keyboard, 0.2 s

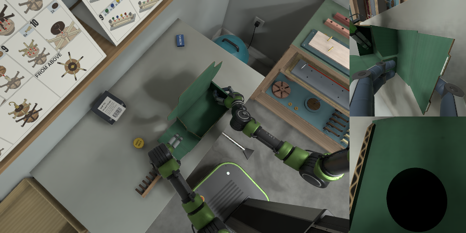R 213 1128 463, -53 60 60, -73 5 -69, 3, tips 0 -15 142, 12 6 142, -12 5 145. L -4 1111 201, 40 73 55, -49 68 -54, 52, tips 0 36 146, 12 -34 146, -12 -34 147. Base. Camera 1159, -1 96 28, 100 1 0

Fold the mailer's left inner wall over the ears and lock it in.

R> x3 L> d6 r19 w7 i2 l2 x1
